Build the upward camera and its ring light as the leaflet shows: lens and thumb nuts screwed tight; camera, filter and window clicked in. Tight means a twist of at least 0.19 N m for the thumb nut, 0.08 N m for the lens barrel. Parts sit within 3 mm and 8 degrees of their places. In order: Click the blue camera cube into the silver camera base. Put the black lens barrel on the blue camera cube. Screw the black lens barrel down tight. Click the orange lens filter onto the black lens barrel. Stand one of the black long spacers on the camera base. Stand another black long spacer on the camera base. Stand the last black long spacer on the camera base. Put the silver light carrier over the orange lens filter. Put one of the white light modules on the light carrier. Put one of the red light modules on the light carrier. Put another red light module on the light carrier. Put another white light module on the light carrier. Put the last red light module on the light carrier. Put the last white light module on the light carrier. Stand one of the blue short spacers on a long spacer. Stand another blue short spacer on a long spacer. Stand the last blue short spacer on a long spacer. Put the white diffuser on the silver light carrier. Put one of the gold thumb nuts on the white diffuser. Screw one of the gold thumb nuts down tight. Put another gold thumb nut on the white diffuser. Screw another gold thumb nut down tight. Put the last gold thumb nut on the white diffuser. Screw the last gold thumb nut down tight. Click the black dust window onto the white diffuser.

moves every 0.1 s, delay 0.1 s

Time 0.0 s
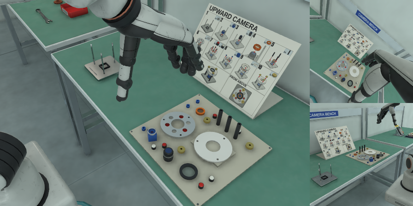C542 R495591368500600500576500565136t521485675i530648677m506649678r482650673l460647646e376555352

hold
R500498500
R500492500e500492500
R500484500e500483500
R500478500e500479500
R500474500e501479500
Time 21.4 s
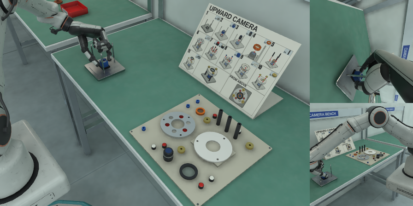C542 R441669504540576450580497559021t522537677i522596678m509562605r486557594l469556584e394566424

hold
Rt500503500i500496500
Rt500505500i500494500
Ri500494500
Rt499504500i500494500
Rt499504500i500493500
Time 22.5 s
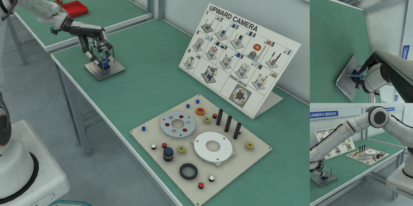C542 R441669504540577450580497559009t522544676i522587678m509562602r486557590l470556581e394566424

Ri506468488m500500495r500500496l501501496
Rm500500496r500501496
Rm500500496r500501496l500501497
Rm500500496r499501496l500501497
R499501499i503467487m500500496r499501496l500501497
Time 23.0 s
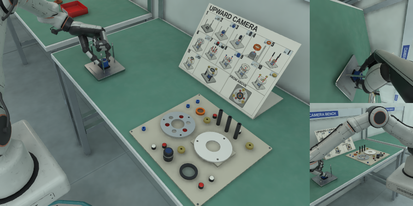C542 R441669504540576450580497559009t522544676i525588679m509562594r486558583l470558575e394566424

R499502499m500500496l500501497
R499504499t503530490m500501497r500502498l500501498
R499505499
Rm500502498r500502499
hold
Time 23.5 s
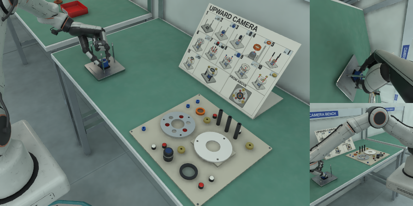C542 R441670504540576450581496559010t522544676i525587679m509564589r486560580l469559572e394567425

hold
R499501499t505531489i503468487r499501499
R499499499
R499499499
R499499499
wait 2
Rt502516496i500483495
R499499499500500500500t499500500i500499500
Rt500499500i501501500
R499498499t501499500i501501500
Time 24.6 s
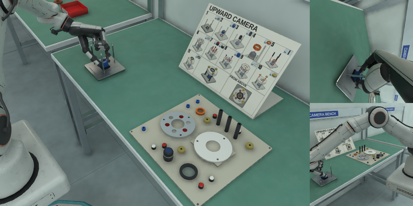C542 R441670504541576450580497559013t522542676i524589679m509564589r485561580l469559572e394567424

R499493499t501499500i500501500
R500486499t500498500i500502500
R500474498t500492500i499509499m500498506r500499502l501498504
R500463498t499492500i498510499m500497510r500497509l500498504
R500453499t499495500i497507499m500497511r500499507l501497505
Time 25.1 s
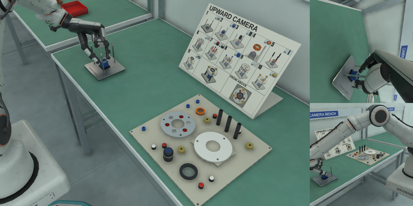C542 R441662504540576450580497560021t522536676i524596679m509563593r486560582l469558575e394562421

R500451498i498502500m499500509r500499503l501499507
R503459494m499501506r500500503l501499505
R507471487500501500500l501500505
R513486476499503500500r500500503
R518498466499505500500m500500501r500500503
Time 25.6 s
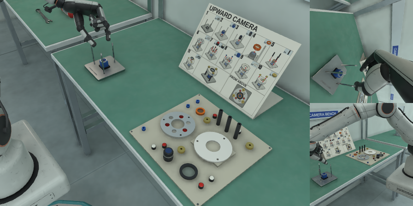C542 R443641500540577450581496559027t521533676i522601678m509562604r486558590l470555583e396552412

R523505458500506499500r500500503l500500501
R525505454500506499500r500499502
R527505451499507500500r500499502
R527505452500506500500
R526506452500506499500
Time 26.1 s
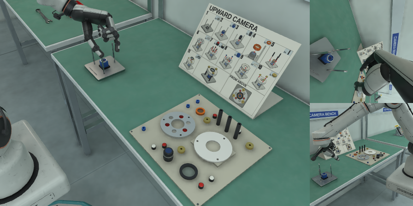C542 R456644476534577446587496549026t521533676i522601678m509561605r486557594l469555585e401541400

R526506451499506499500
R527505452499506500500
R527505452500506500500
R526506452500507499500
R526506452499506499500
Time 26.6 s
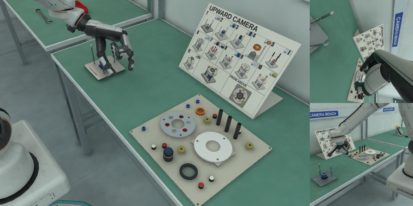C542 R470648449528577443592496540026t521533676i522601678m509561605r486557594l470555585e406535388

R527506451499506499500
R527505451500506499500
R527505451500506499500
R527506451500506499500
R527506452500506499500
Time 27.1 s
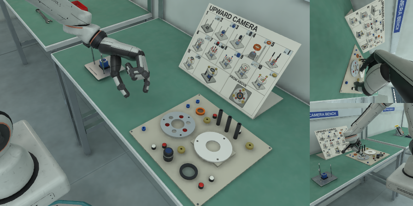C542 R484652423521577440596496528026t521533676i522601678m509561605r486557594l470555585e410531377

R527505452499506499500
R528506451499506499500
R527506452500505499500
R527506452500505499500
R526505454500505498500
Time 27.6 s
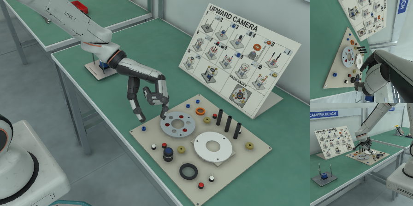C542 R498655396514577438598496517026t521533676i522601678m509561605r486557594l470555585e414530370

R523506460500505498500
R518508467499504498500
R512513479
R506516490
R502511497
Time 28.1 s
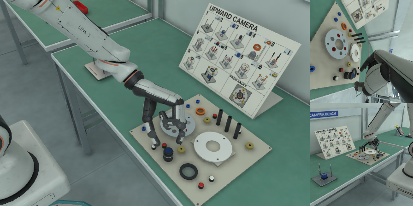C542 R507661378510577437599495510026t521533676i522601678m509561605r486557594l470555585e420531370

hold
hold
R500499500500500500500
hold
R500500499
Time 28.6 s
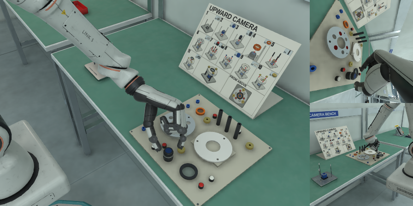C542 R508663378510576436599495510026t521533676i522601678m509561605r486557594l470555585e421531370

R499501499
R499505500
R499510500
R499514500
R499515500
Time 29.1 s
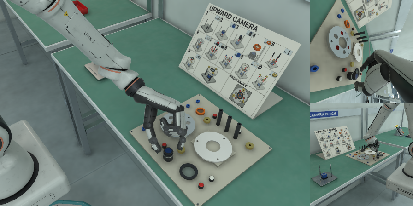C542 R507666378510576436599495510026t521533676i522601678m509561605r486557594l470555585e424533373

R499512500
R499508500
hold
R500500499
hold
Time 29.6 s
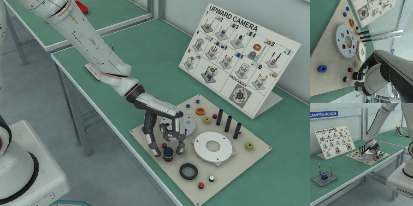C542 R507671379510576436599495510026t521533676i522601678m509561605r486557594l470555585e426535375

hold
Rt500502500i500496500
Rt500504500i500494500
Rt500504500i500494499
Rt500504500i499494499
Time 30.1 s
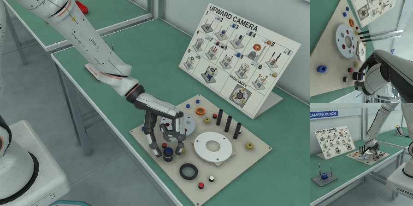C542 R507671378510576436599495510020t522537676i522596678m509561605r486557594l470555585e426534375

Rt499503500i499495500
Rt500503500
Rt500504500i500495500
Rt500504500i500494500
Rt500501500i500497499
Rt501506498i501493497m500500498r500500497l501500498
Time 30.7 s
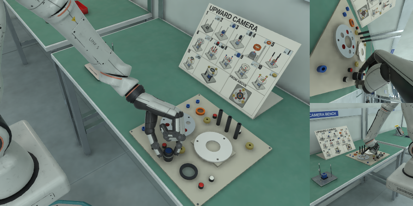C542 R507671379510576436599495510014t521540677i521590679m509561605r486557594l470555585e426534375

Rt501511497i502489496m500500495r500500496l501501496
Rt501513497i502489497r500500496
Rm500500495r500500496l501501496
Rm500500496r500500496l501501497
Rm500500496r500501496l501501497
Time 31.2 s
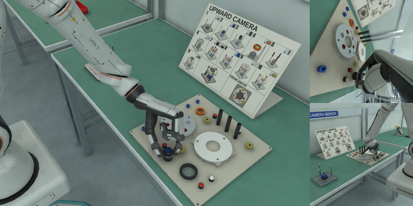C542 R507671378510576436599495510013t521541676i522589678m509562599r486557588l470557579e426534375

Rm500500496r500501496l500501497
Rm500500496r500501496l500500497
Rm500500496r500501496l500501497
R500494500m500501496r500501497l500501497
R499488500
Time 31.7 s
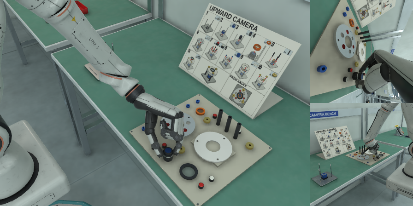C542 R507671378510576436599495510013t521541676i522589678m509562592r486558582l470558574e425534375

R497481504500499500500m500502498r499502498l500501498
R493476511500498500500
R486480521500494500500
R481487531500489500500
R476490538500487501500
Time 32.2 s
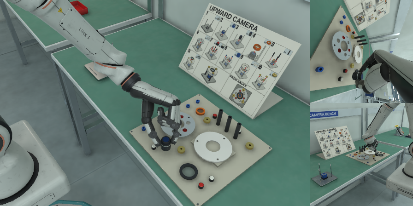C542 R503661386515576437598494517014t521541676i522589678m509564589r486560580l469560572e416530370

R474489543500486501500
R473490544500485501500
R473491545501485501500
R472490546501485501500
R472489545501485501500
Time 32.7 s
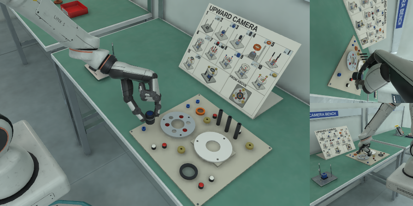C542 R490656410533576444590494544014t521541676i522589678m509564589r486560580l469560572e407528369

R473489544501486501500
R473490544500486501500
R473490545500485501500
R473489545501485501500
R473489545501485501500
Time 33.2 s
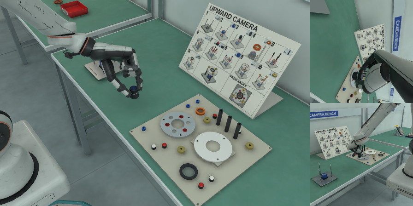C542 R476650436547576455574494567014t521541676i522589678m509564589r486560580l469560572e403528369

R474490545501485501500
R474490545501484502500t502512497i501489497r500501499
R474489544501485501500
R474489543501485501500
R474490544501485501500
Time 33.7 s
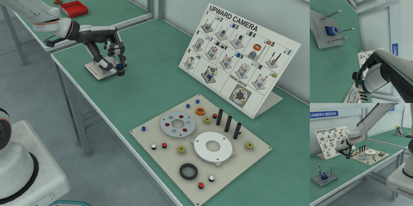C542 R462645461558576469552495585014t522541676i522589678m509564589r486561579l469560572e400529373

R474489544501485501500
R474489544501484501500
R474489544501484501500
R475489543501484501500
R477490540501485501500
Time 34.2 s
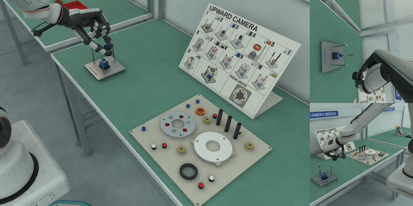C542 R448639487563576486526495596014t522541676i522589678m509564589r486561579l469560572e398531378

R480492537501487500500
R485501528501490500500
R489510519501493501500
R494517509502496501500
R499520502
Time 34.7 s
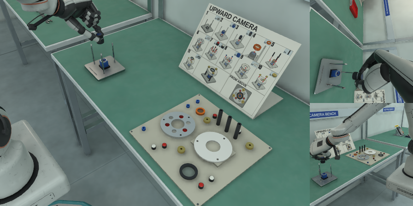C542 R439640503565576498508496600014t522541676i522589678m509564589r486561579l469560572e398533385

R501523499
R501521499
R500521499
R500520499
R500520499
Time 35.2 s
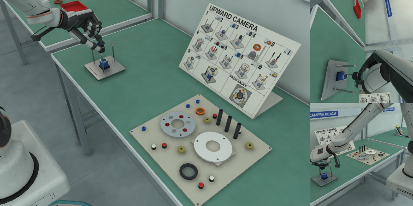C542 R439652504564576499508495600014t522541676i522589678m509564589r486561579l469560572e398537392

R500516499
R500509498
hold
hold
hold
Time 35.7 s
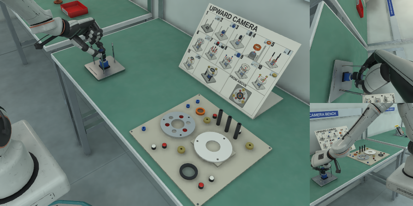C542 R440658503565576499508494600014t522541676i522589678m509564589r486561579l469560572e398538395

R502500498498500500500
R504501497496500500500
R503501497497500501500
R501501499t500512497
R500501499
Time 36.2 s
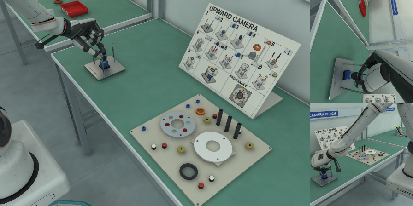C542 R441659503564577496507499600014t522541676i522589678m509564589r486561579l469560572e399539395

R500502499
R500501499
R500501499
hold
hold
